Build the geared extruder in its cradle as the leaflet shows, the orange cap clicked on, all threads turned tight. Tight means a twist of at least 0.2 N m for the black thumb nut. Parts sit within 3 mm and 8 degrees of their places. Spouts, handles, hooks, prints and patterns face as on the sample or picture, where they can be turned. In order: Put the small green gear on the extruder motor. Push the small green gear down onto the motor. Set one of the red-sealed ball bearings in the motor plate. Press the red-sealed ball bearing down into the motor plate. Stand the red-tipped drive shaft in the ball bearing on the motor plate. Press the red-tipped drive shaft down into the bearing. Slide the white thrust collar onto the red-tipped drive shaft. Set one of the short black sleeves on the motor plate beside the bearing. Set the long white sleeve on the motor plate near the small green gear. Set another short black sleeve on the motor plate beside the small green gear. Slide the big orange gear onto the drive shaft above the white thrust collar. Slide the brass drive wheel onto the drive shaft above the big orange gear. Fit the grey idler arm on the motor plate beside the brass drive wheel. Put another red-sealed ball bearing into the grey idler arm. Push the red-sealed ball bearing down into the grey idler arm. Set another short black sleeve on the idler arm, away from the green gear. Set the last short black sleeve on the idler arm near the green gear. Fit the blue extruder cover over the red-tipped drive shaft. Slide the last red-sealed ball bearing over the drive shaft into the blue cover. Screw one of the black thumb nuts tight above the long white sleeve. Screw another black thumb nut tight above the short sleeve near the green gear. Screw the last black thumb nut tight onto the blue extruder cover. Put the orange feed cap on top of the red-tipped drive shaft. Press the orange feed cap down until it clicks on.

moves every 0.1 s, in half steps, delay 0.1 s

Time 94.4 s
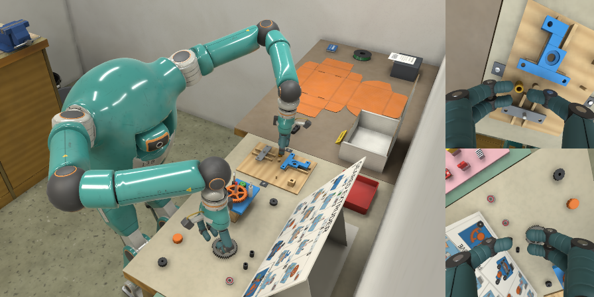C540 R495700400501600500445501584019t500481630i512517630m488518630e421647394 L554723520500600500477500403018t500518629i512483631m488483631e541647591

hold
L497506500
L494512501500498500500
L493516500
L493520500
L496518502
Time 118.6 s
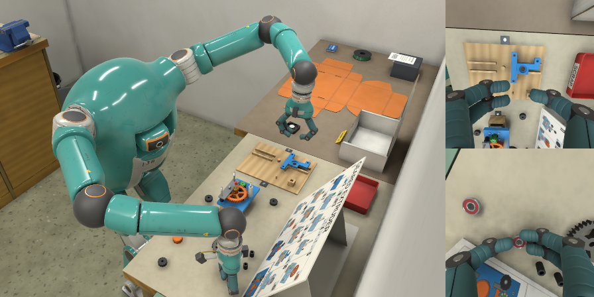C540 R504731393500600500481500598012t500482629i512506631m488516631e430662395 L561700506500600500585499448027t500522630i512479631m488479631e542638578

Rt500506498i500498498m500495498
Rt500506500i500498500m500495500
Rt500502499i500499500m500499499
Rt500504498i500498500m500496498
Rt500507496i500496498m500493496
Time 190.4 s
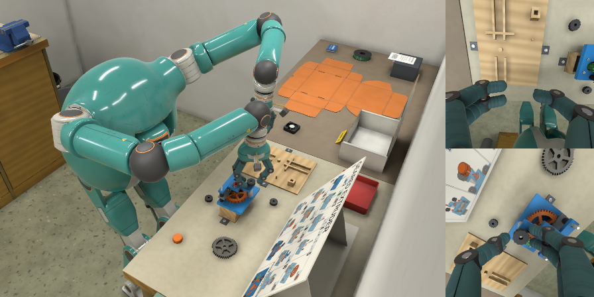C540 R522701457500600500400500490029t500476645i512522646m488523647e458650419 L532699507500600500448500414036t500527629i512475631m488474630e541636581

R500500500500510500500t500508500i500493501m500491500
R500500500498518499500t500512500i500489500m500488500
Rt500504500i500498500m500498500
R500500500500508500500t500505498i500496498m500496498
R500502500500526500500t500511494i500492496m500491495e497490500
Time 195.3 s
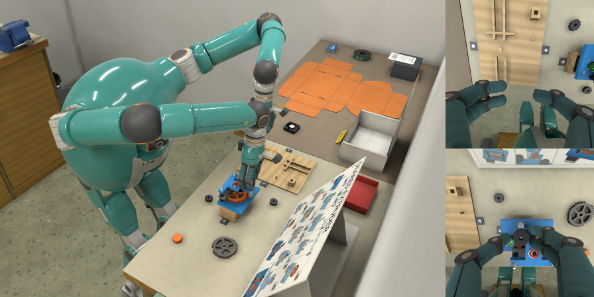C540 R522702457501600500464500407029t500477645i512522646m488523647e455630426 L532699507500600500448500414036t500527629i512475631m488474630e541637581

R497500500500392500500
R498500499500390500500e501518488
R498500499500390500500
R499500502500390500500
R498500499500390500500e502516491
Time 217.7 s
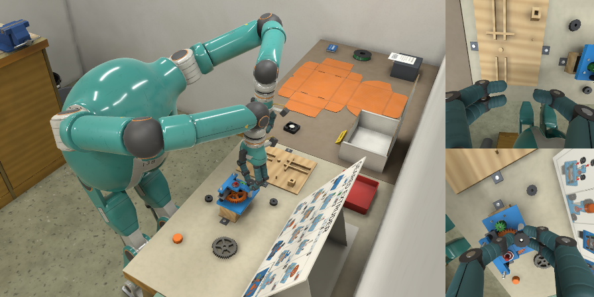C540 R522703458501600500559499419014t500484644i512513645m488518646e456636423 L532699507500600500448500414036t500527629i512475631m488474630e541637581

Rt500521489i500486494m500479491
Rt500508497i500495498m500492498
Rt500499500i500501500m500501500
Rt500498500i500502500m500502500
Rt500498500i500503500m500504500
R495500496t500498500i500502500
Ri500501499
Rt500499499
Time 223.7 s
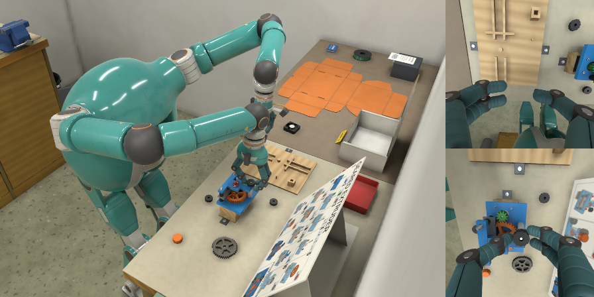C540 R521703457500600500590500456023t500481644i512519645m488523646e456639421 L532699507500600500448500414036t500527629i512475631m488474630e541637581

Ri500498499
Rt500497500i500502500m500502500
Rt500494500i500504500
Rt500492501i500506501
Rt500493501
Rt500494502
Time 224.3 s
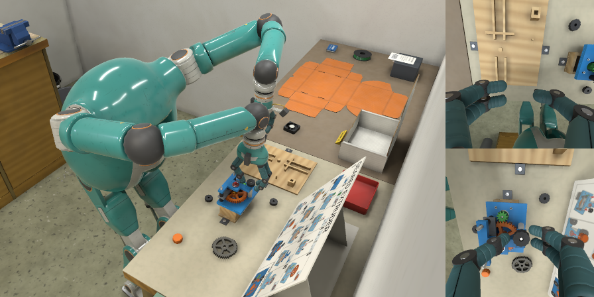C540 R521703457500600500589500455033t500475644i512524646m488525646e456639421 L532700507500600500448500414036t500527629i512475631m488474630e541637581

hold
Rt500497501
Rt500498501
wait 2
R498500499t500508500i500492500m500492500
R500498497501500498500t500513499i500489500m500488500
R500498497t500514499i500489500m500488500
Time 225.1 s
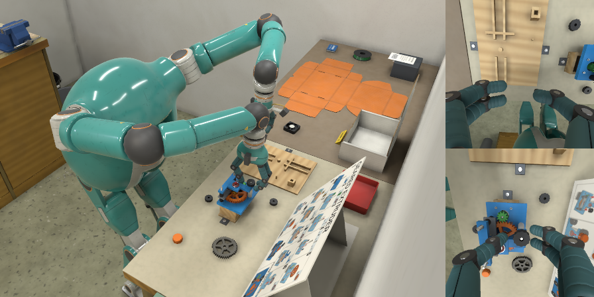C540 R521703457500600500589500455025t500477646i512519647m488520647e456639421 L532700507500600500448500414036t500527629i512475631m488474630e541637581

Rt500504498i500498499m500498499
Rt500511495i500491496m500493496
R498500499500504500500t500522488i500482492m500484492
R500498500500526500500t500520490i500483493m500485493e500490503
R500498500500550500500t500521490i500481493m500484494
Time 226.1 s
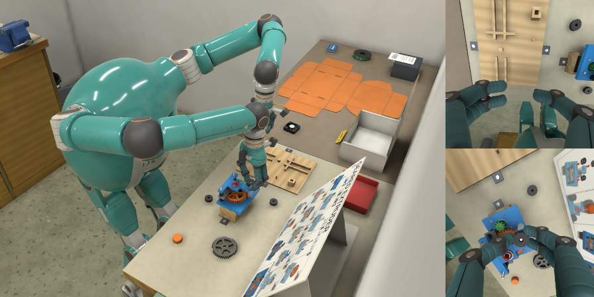C540 R522703458501600500559499419014t500484644i512513645m488518646e455636422 L532700507500600500448500414036t500527629i512475631m488474630e541638581

hold
Rt500523489i500485493m500478491
Rt500508497i500495498m500492498
Rt500499500i500501500m500501500
Rt500498500i500502500m500502500
Rt500497500i500502500m500504500
Rt500497500i500503500m500504500
Rt500497500i500502499m500503500
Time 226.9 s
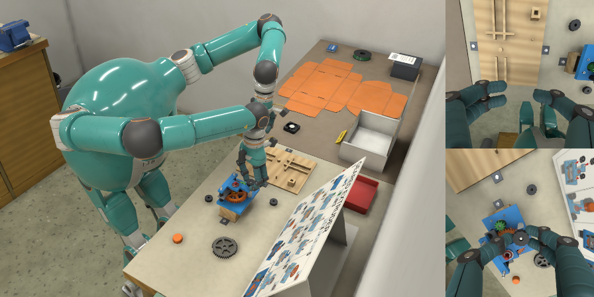C540 R521702457501600500558500419022t500480644i512518646m488520646e455636422 L532700507500600500448500414036t500527629i512475631m488474630e541638581

Rt500499500
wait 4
R500498500i500499500
R500484500
R498466499500498500500
R492448501500482500500
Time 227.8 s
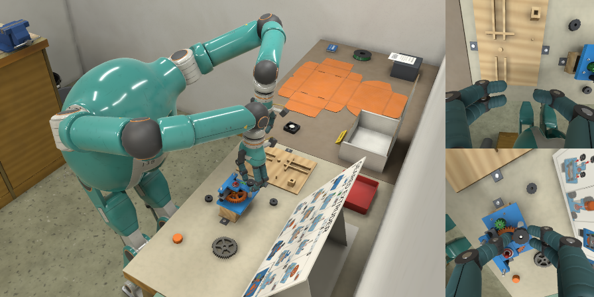C540 R521700457500600500559500419025t500479644i512519646m488523646e455634422 L532700507500600501448500414036t500527629i512475631m488474630e541638581

R484442505500462500500t500499500i500503500
R471460508501440498500t500498501i500504501
R464488508501426498500m500501500e482494481
R461508508500418500500t500498501
R461516511500416500500
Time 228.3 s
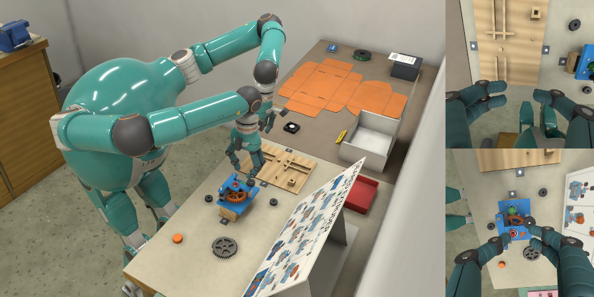C540 R514691458501600500590499456029t500477645i512522646m488523646e450632418 L532699507500600500448500414036t500527629i512475631m488474630e541637581

R461520511502418501500t500499500i500501500
R463518509502418501500e487518477
R460518510500416500500e484514478
R460518510500416500500e487516480
R461516511500416500500e491518483
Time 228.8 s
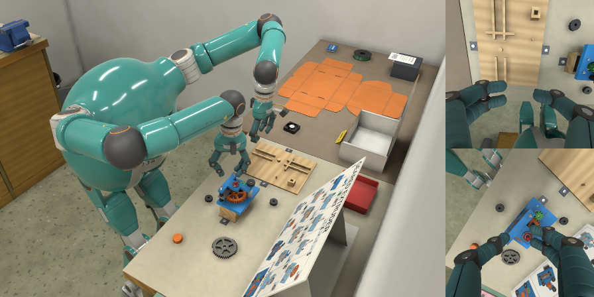C540 R504696461501600500595499532031t500476645i512523647m488524647e446637412 L532699507500600500448500414036t500527629i512475631m488474630e541637581

R461520511500416500500e489518481
R461520511500418500500e488516483
R461526508502418501500e489520484
R464542508502422501500
R468562509500432500500
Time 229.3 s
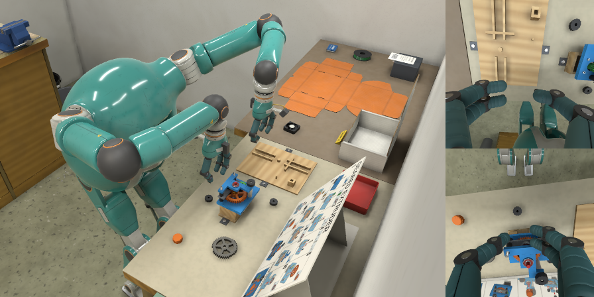C540 R493702464500600501545499589031t500476645i512523647m488524647e443642407 L532700507500600501448500414036t500527629i512475631m488474630e541637581

R480576507500456500500
R492572504500480500500
R497556500
R499534502
R500516500
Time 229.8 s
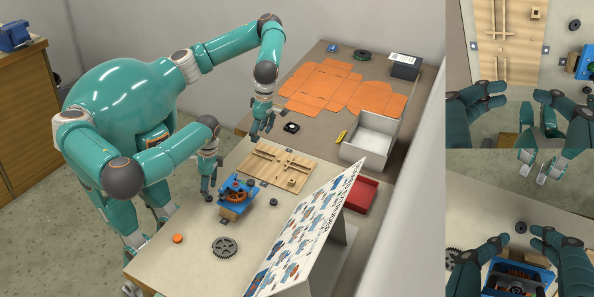C540 R490720465500600500519500598031t500476645i512523647m488524647e445652406 L532700507500600501448500414036t500527629i512475631m488474630e541638581

hold
hold
hold
R500508500
R502516501
R502524501
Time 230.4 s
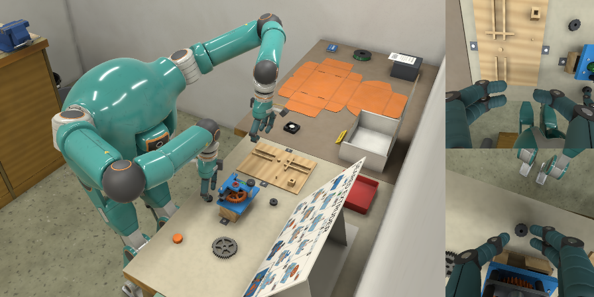C540 R490722465500600500519500598031t500476645i512523647m488524647e445654406 L532700507500600500448500414036t500527629i512475631m488474630e541637581

R502528501
R502524501
R500516500e502504501
R500508500e500498500
Re500498500
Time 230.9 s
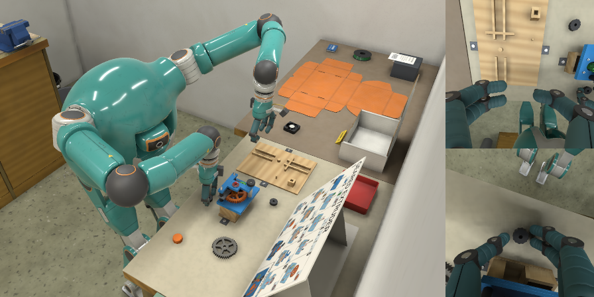C540 R490728465500600500519500598031t500476645i512523647m488524647e446656406 L532699507500600500448500414036t500527629i512475631m488474630e541637581

hold
hold
Rt500504500i500496500m500496500
Rt500505500i500495500m500495500
Rt500505500i500495500
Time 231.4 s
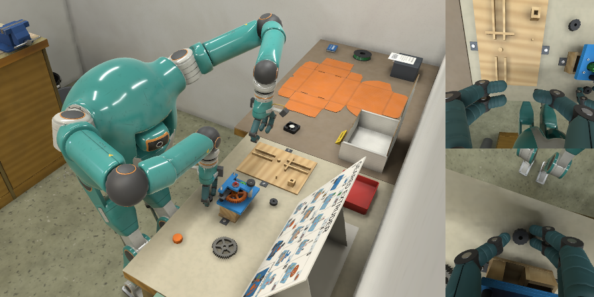C540 R490728465500600500519500598025t500479645i512521647m488521647e446656406 L532700507500600501448500414036t500527629i512475631m488474630e541637581

Rt500505500i500495500m500495500
Rt500505500i500495500m500495500
Rt500501500i500495500m500495500
Rt500502499i500499499m500499499
Rt500506497i500497498m500497498
Rt500510496i500495498m500495498
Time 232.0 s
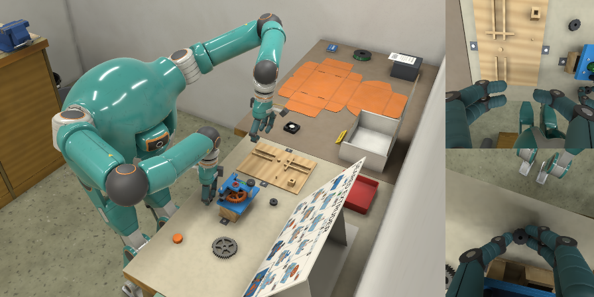C540 R490728465500600500519500598019t500481646i512517647m488517647e446656406 L532700507500600501448500414036t500527629i512475631m488474630e541637581

Ri500494498m500494498
hold
Rm500493498
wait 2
R500492500 L515500494
R500482500 L532500484
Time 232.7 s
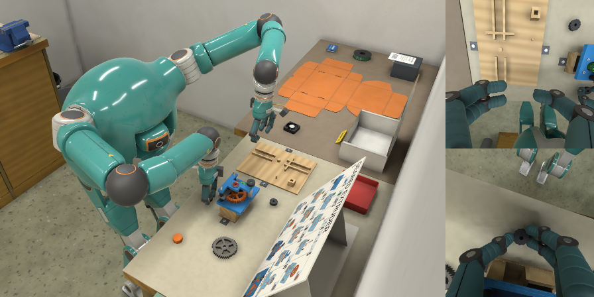C540 R490728465500600500519500598017t500483645i512517646m488518646e446656406 L532699507500600500448500414036t500527629i512475631m488474630e541638580

R500468500 L556500473
R501452498 L575500464
R503434500500496500500 L578500464
R506422499500488500500 L569500469e506502469
R512424501500466500500 L549498479
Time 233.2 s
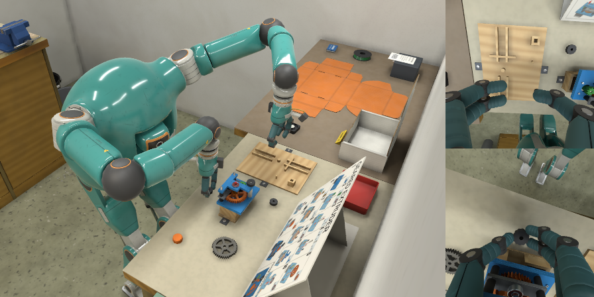C540 R490715465500600500517500599017t500483645i512517646m488518646e444648406 L549700499499600501448500414036t500527629i512475631m488474630e544640572

R519434502500444500500e503468512 L529498485
R525454504500428500500 L513500493
R528472503500422500500
R528486503500420500500
R528486503501420498500 L500500500
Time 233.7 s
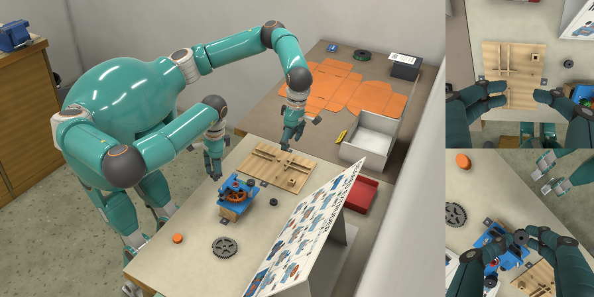C540 R496702466500600500460500592017t500483645i512517646m488518646e447646410 L555700497500600501448500414036t500527629i512475631m488474630e544639570

R528486503501420498500
R526486505500420500500e518500516
R526486505500420500500
R528486503500422500500
R528488503501422498500
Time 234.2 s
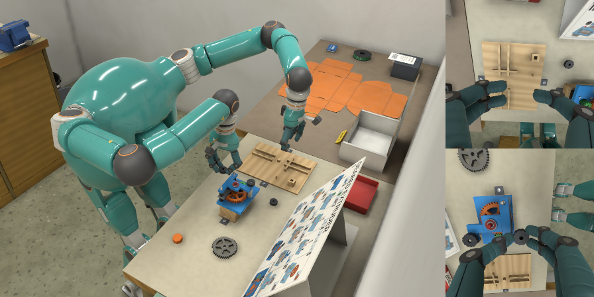C540 R503698467500600500409499541017t500483645i512517646m488518646e452648413 L555700497500600501448500414036t500527629i512475631m488474630e544639570

R526490502500422497500
R525494504500426497500e513504513
R520500503500436500500e511504511
R515506504500456500500e510504510
R509512502500476500500
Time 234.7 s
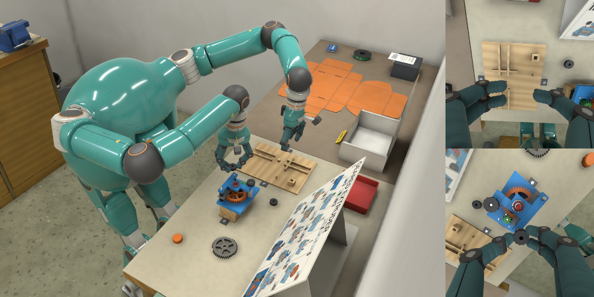C540 R509696468500600500403500477017t500483645i512517646m488518646e456649417 L555700497500600501448500414036t500527629i512475631m488474630e544640570

R503510500500490500500
hold
hold
R499502502498500499500t500509497i500492497m500492497
R500506503t500511496i500491496m500490496
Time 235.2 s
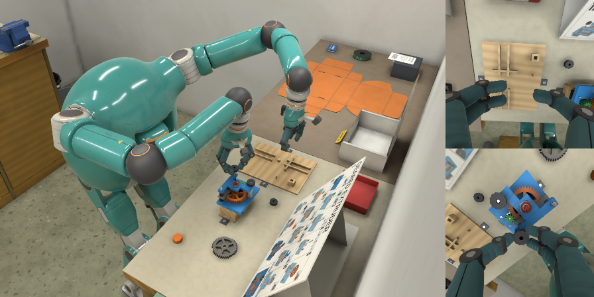C540 R510698468500600500405500470017t500483645i512517646m488518646e456650417 L555700497500600501448500414036t500527629i512475631m488474630e544639570

R502510501
R500510500i500491497
R500508500
R500508500
R500510500
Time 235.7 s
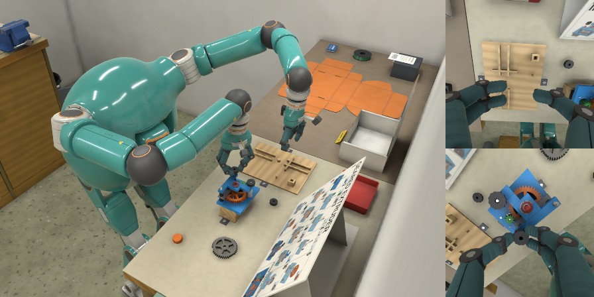C540 R510700468500600500405500470016t500483645i512516646m488517646e456651417 L555700497500600501448500414036t500527629i512475631m488474630e544639570

R500508500
R500504500
R500502500
hold
hold
R500502500500522500500t500515494i500489496m500488496
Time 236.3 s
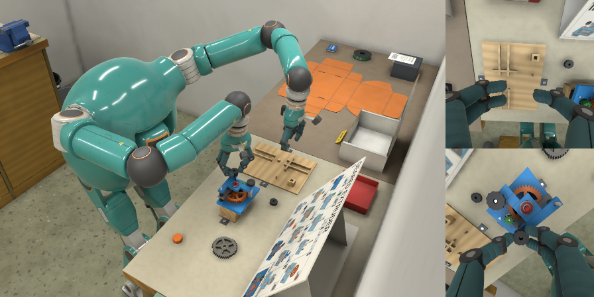C540 R510701468500600500405500470016t500483645i512516646m488517646e456652417 L555700497500600501448500414036t500527629i512475631m488474630e544639570

R500500500500550500500t500516494
R500500500500576500500
R500502500500594500500e497486500
R498502499500600500500
R498500499500604500500
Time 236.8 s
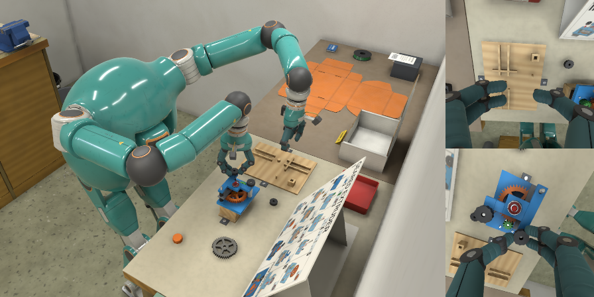C540 R510701468500600500405500530016t500484645i512516646m488517646e456650417 L555700497500600501448500414036t500527629i512475631m488474630e544640570

R498500499500604500500
R498502499500604500500e496486499
R498502499500604500500
R497500500500604500500
R497502500500604500500e496482502
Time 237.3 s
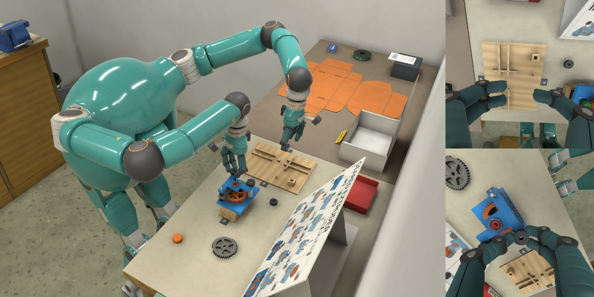C540 R510701468501600500470500596016t500484645i512516646m488517646e455647416 L555700497500600501448500414036t500527629i512475631m488474630e544640570

R500502500500604500500
R499502502500604500500
R497502500500604500500e496484502
R500502500500604500500
R499502502500604500500
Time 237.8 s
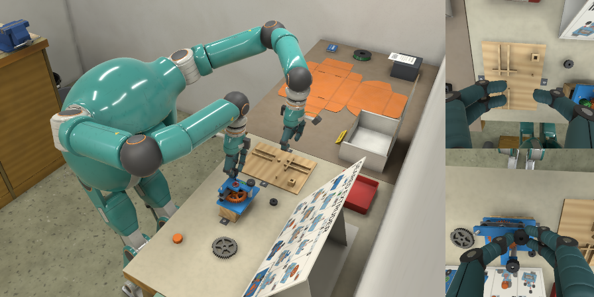C540 R509701468501600499561500579016t500484645i512516646m488517646e454642417 L555699497500600501448500414036t500527629i512475631m488474630e544639570

R499502502502604501500e496480505
R500502500502604501500
R500502500500606500500
R500502503500604500500
R502502501500604500500e500482510
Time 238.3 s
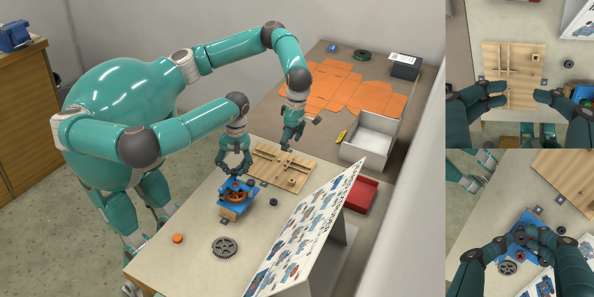C540 R509701468501600500600499494016t500484645i512516646m488517646e453638418 L555700497500600501448500414036t500527629i512475631m488474630e544640570

R502502501500604500500
R502502501500604500500e499478512
R502502501500604500500
R502502501500604500500
R502502501500604500500e496476512
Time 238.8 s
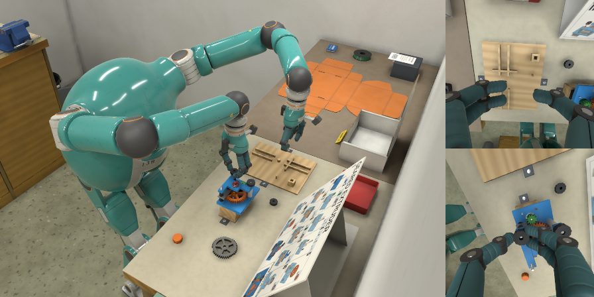C540 R510701469501600500552499415016t500484645i512516646m488517646e453632421 L555700497500600501448500414036t500527629i512475631m488474630e544640570

R500502500500604500500
R501502498500602500500
R501502498502584501500e499482512
R500502500500562500500
R500502500500536500500
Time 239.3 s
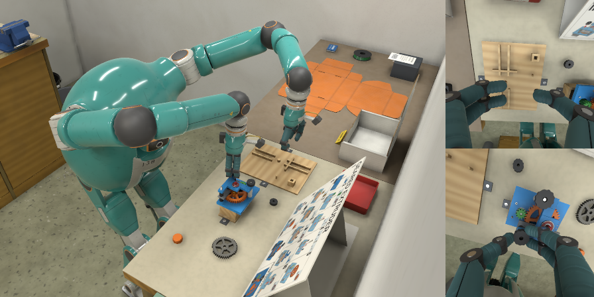C540 R510701469501600500469500405016t500484645i512516646m488517646e452627424 L555699497500600500448500414036t500527629i512475631m488474630e544640570

hold
hold
Rt500512495i500492497m500490497
Rt500504498i500497499m500497499
Rt500499500i500501500m500501500
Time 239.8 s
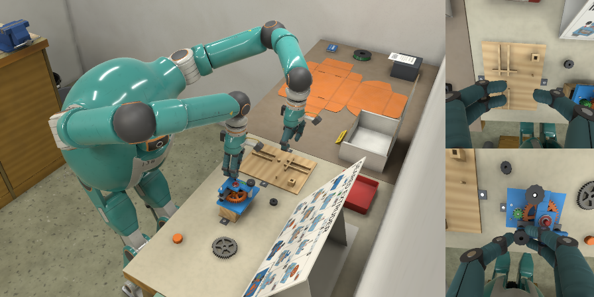C540 R510701469501600500459500409016t500483645i512516646m488517646e452626424 L555700497500600501448500414036t500527629i512475631m488474630e544640570

Rt500498500i500502500m500502500
Rt500497500i500503500m500503500
Rt500496500i500504500m500504500
Ri500504500
Rt500497500m500501500
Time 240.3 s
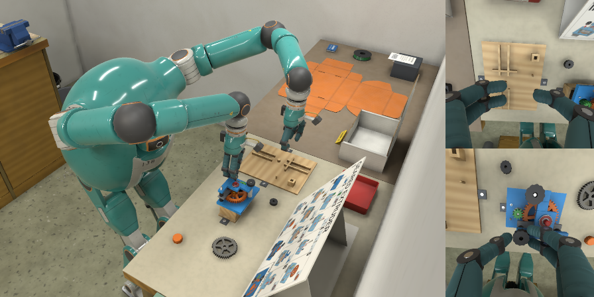C540 R510702469501600500459500409025t500478645i512520646m488521646e452626424 L555700497500600501448500414036t500527629i512475631m488474630e544640570

R500500500500496500500m500501500
R500500500500476500500
R500500500500452500500t500499500
R500500500500424500500
R498500499500406500500i500501500e503518490
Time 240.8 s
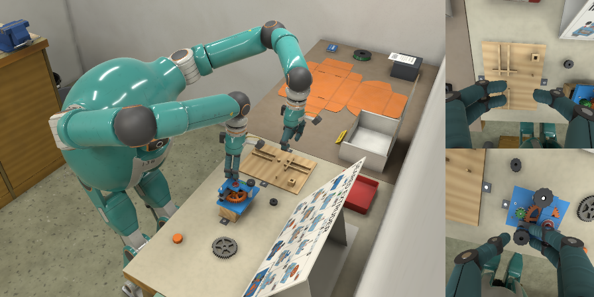C540 R510702469501600500492500400029t500476645i512522646m488522646e452629423 L555700497500600501448500414036t500527629i512475631m488474630e544640570

R497500500500398500500
R497500500500396500500
R498500499500394500500e500520487
R500500497500396500500
R498500499500396500500
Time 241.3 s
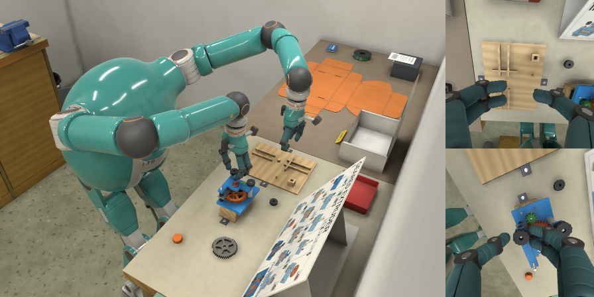C540 R509702468501600500577499436029t500476645i512523646m488522646e453635420 L555700497500600501448500414036t500527629i512475631m488474630e544640570

R498500499500396500500e502518491
R500500497500396500500
R501498498500396500500
R500502500500394500500e502516494
R501500498500396500500
